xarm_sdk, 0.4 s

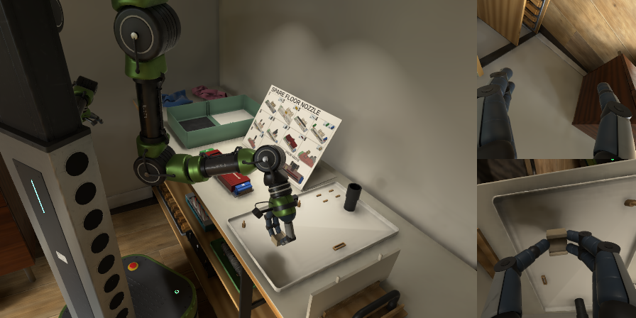R 137 -582 857, 2 -2 -100, 55 84 -1, 23, tips 0 -19 143, 12 22 146, -12 22 146. L 282 427 853, 33 35 -88, -94 6 -33, 126, tips 0 75 145, 12 -74 147, -12 -74 147. Base. Camera -496 -797 1529, 74 41 -53, 50 -86 2
right.set_servo_cartesian([136.8, -582.2, 857.1, -179.6, 1.8, 146.8])
right.set_gripper_position(157)
right.move_thumb(0.0, -18.8, 143.0)
right.move_index(11.5, 21.6, 145.7)
right.move_middle(-11.5, 21.5, 145.9)
left.set_servo_cartesian([281.6, 426.9, 852.9, -159.2, 20.2, -86.3])
left.set_gripper_position(850)
left.move_thumb(0.0, 75.2, 145.4)
left.move_index(11.5, -74.1, 146.5)
left.move_middle(-11.5, -74.1, 146.5)
base.move(0.0, 0.0, 0.0)

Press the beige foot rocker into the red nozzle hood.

right.set_servo_cartesian([227.0, -538.8, 908.0, -182.2, 13.0, 116.0])
right.set_gripper_position(57)
right.move_thumb(0.0, 8.5, 129.5)
right.move_index(11.5, -3.5, 135.7)
right.move_middle(-11.5, -3.6, 135.9)
left.set_servo_cartesian([281.7, 427.0, 852.9, -159.2, 20.1, -86.3])
